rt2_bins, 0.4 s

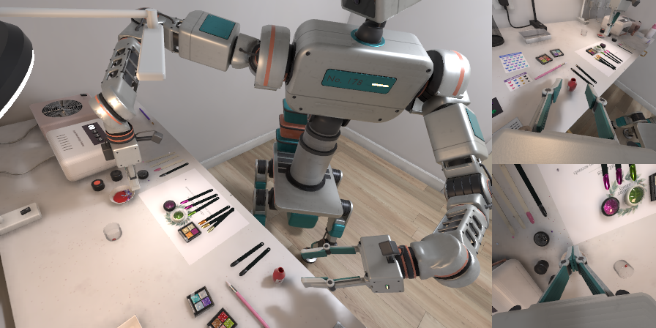R 419 -633 46, 0 0 -100, 82 57 0, 0. L 638 -133 87, -8 -86 -50, -100 9 0, 56. Camera 923 -325 633, -75 3 -66, -7 99 11

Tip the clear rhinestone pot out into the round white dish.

0 134 108 119 129 128 128 228 128 128 128 128 128 128 155
